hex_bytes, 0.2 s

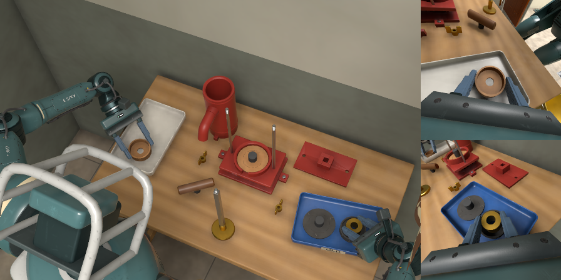R 236 1491 599, -44 62 65, 83 0 56, 40. L -333 1510 862, 45 61 -65, -82 0 -57, 62. Base. Camera 1532, -7 86 50, 100 9 0

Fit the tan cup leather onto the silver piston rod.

800800800800800800BAE8008008008008008007F0800800800
